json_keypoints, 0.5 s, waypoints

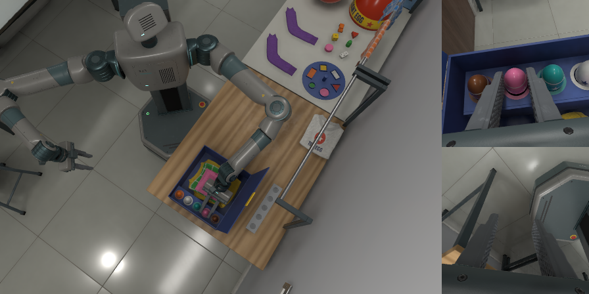R 420 -408 113, 0 34 -94, -100 1 0, 51. L 756 106 92, 51 -49 -70, -70 -72 0, 33. Base. Camera 907 132 1586, -29 7 -95, 18 98 1
{"right": {"points": [419.3, -449.4, 225.8, 455.0, -408.4, 113.1, 384.1, -407.8, 113.2]}, "left": {"points": [694.3, 165.1, 175.9, 737.2, 86.7, 91.6, 774.0, 124.8, 91.5]}, "base": [0.0, 0.0, 0.000]}

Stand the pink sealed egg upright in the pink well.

{"right": {"points": [419.3, -449.4, 225.8, 455.1, -408.4, 113.1, 384.2, -407.9, 113.1]}, "left": {"points": [694.3, 165.6, 176.2, 735.4, 85.5, 91.8, 775.7, 127.1, 91.8]}, "base": [0.0, 0.1, 0.000]}
